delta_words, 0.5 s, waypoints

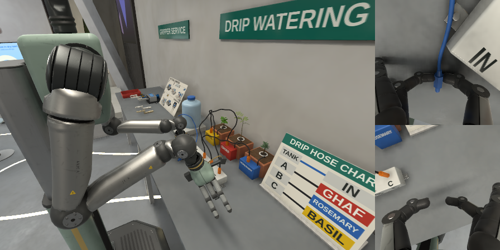R 84 515 469, 45 89 7, 16 0 -99, 28, tips 0 -23 129, 23 103 129, 0 22 131, -23 101 131. L -59 653 832, -2 100 -3, 85 0 -52, 10, tips 0 17 128, 23 -101 131, 0 -11 127, -23 -100 132. Base. Camera 1452, -1 46 89, 100 3 0

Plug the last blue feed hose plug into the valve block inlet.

R right 0 open 1t500499500i500500500m500500500r500503497 L left 1 down 1 tipaway 0 close 10t500486492i500507506m500516493r500509507 B500500500
